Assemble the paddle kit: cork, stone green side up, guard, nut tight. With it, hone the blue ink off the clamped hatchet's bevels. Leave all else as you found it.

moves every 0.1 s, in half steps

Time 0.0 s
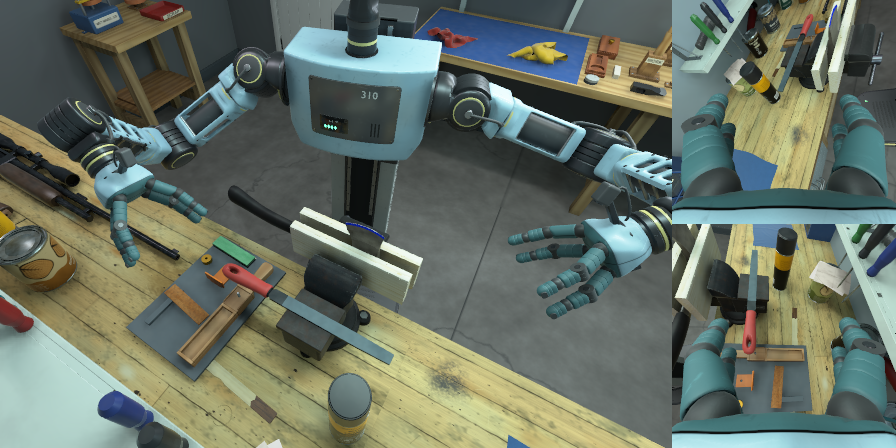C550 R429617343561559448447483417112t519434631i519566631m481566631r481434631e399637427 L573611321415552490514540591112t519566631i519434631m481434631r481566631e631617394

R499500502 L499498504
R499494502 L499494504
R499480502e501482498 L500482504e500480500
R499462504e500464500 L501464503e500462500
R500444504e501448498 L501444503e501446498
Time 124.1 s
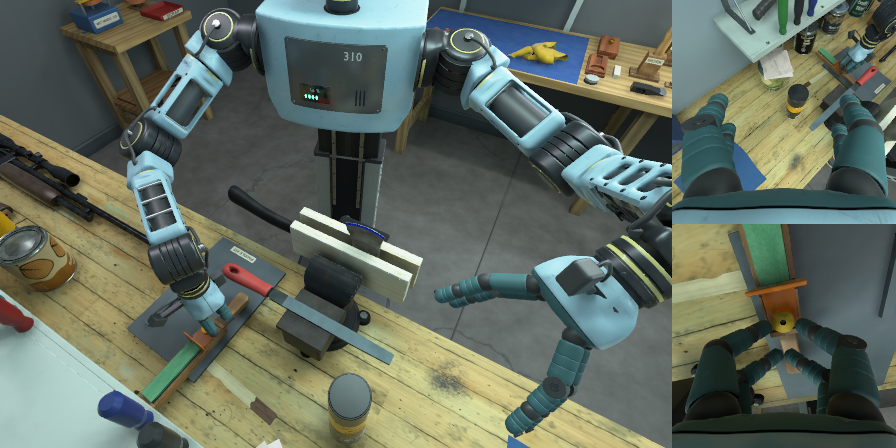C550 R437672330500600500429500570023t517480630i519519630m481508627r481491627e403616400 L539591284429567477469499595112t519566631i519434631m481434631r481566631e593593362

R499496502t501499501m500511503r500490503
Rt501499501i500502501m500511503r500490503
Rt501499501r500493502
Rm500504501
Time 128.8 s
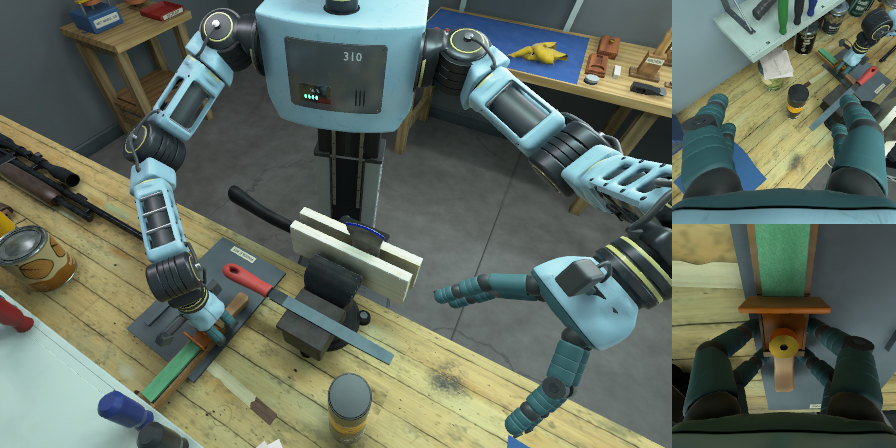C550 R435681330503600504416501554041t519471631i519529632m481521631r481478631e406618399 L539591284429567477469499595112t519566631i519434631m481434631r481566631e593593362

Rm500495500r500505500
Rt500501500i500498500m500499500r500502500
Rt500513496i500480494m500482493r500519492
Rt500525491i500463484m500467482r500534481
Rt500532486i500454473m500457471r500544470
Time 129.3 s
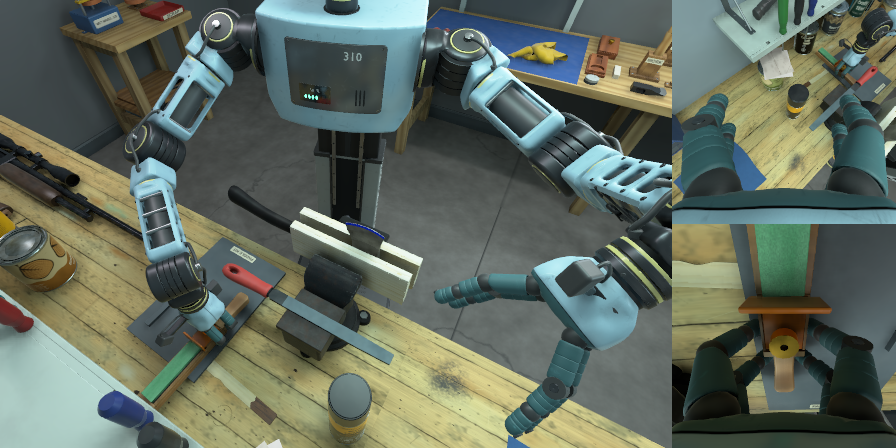C550 R435682330503600504416501554036t519474630i519526631m481518631r481482631e406618399 L539591284429567477469499595112t519566631i519434631m481434631r481566631e593593362

Rt500530487r500542472
Ri500455474
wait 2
R499478504
R490462509
R466456525
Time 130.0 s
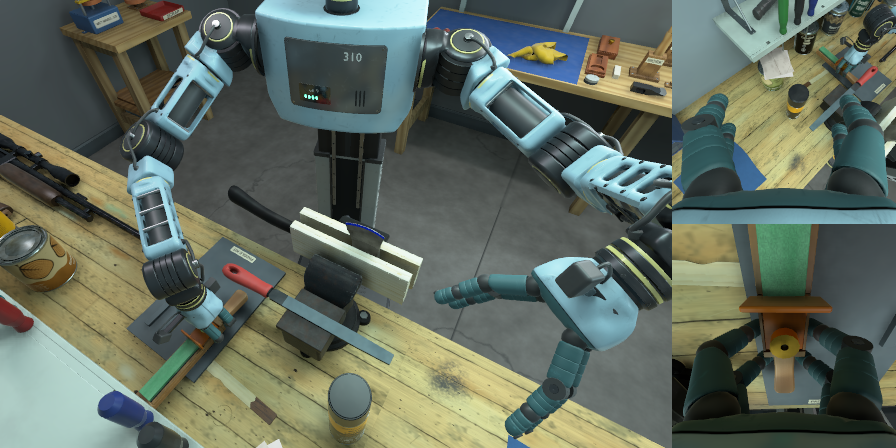C550 R435678330504600504416501554036t518474630i519526631m481518631r481482631e405617399 L539591284429567477469499595112t519566631i519434631m481434631r481566631e593593362

R438462546
R417466566
R410466578
R423460590
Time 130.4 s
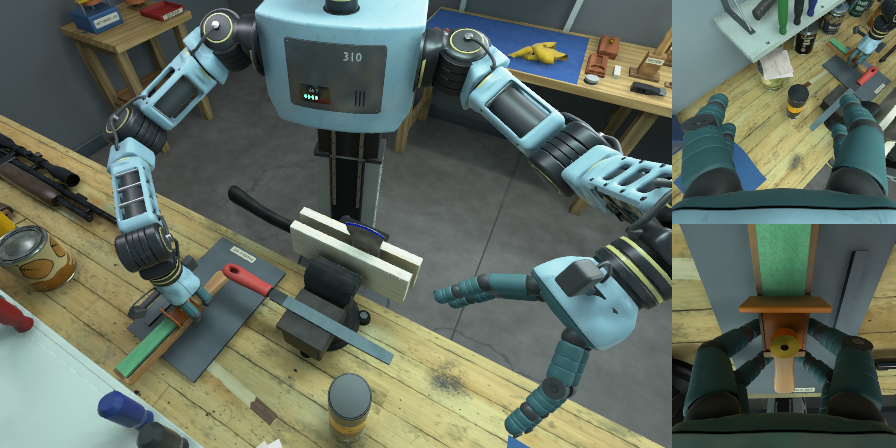C550 R422673341504600504416501554036t518474630i519526631m481518631r481482631e394614408 L539591284429567477469499595112t519566631i519434631m481434631r481566631e593593362

R445450601e435472588
R475438606e443470587
R495426604499500502500e451464579
R508412592496500505500e459454565
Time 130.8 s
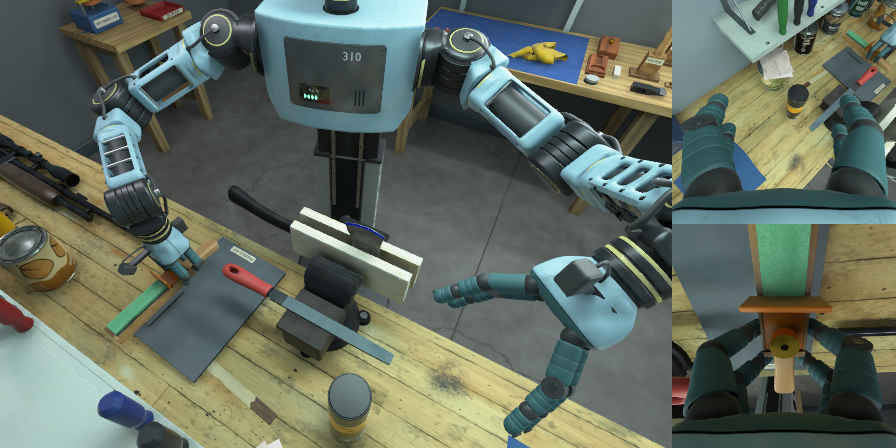C550 R417663357503600503416501554036t518474630i519526631m481518631r481482631e383609423 L539591284429567477469499595112t519566631i519434631m481434631r481566631e593593362

R512396572493500506500
R513384548490500509500
R515376527486500509500
R514380514486500509500
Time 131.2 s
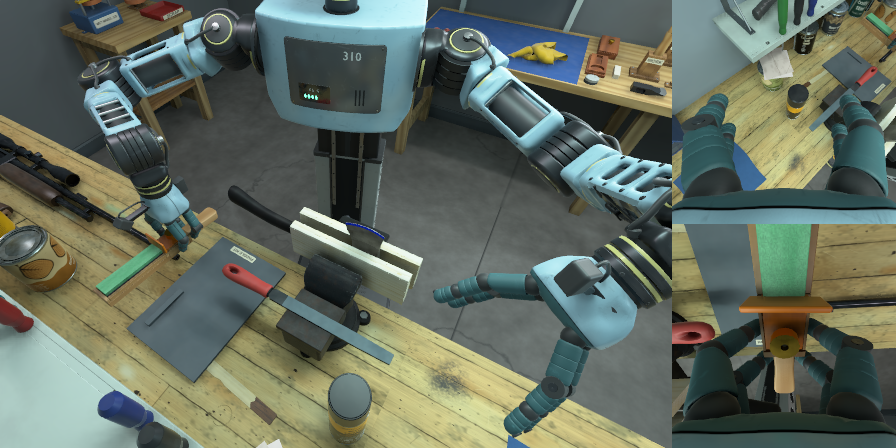C550 R419644365499600497416501554036t518474630i519526631m481518631r481482631e379601430 L539591284429567477469499595112t519566631i519434631m481434631r481566631e592593362

R512390509486500509500
R509410506488500508500
R507430505491500507500
R506456502
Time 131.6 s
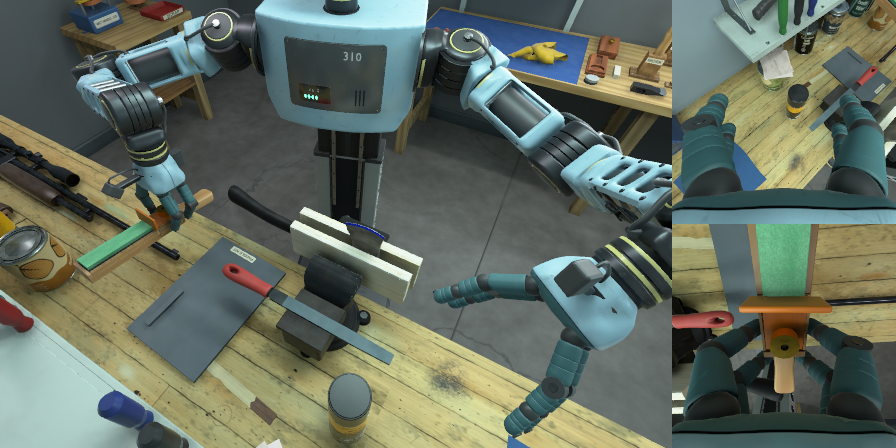C550 R420630365495599490416501554036t518474630i519526631m481518631r481482631e378597429 L539591284429567477469499595112t519566631i519434631m481434631r481566631e592593362

R503478503
hold
R501498503
hold
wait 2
